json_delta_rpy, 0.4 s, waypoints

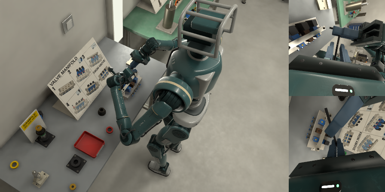R 388 -15 183, 40 43 -81, 62 52 59, 5. L 352 16 194, -12 -86 -49, -40 -41 82, 20. Base. Camera -80 877 1419, 20 -51 -84, -88 -46 7

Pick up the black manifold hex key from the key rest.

{"right": {"position": {"x": -0.1, "y": -0.1, "z": -0.1}, "grip": 0.00}, "left": {"position": {"x": 11.9, "y": 56.8, "z": 16.7}, "rotation": {"roll": 0.0, "pitch": 0.1, "yaw": -0.1}}, "base": {"forward": -0.2, "left": 0.2, "turn_left": 0.0}}
